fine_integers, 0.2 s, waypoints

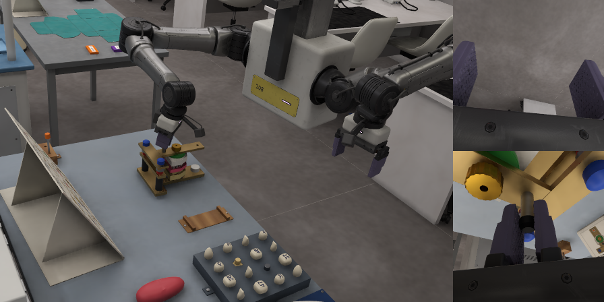R 470 -83 146, 11 -17 -98, 85 53 0, 14. L 333 474 346, 0 0 -100, 0 -100 0, 94. Base. Camera 1303 960 948, -62 -58 -52, -73 67 13
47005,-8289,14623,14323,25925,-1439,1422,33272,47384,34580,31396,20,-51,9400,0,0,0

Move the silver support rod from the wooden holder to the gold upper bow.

46943,-8367,14521,14361,26003,-1410,2622,33267,47386,34575,31396,20,-54,9400,-1,-15,-2
